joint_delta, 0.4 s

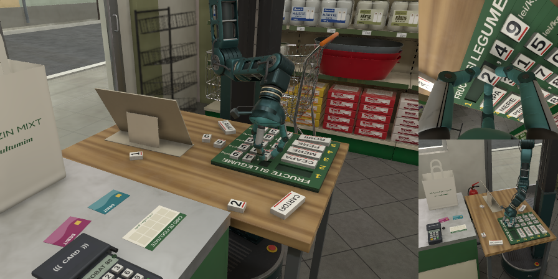R joints -72 1 104 -34 -83 -119, 240 304 53, -1 3 -100, -99 -16 1, 32, tips 0 -26 153, 21 12 152, -20 12 153. Torso joints 811. Base. Camera 1018 752 500, -69 -59 -42, -65 76 0

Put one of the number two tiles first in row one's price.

R495498483498521488485t500500500i496498499m504497498 B500500500
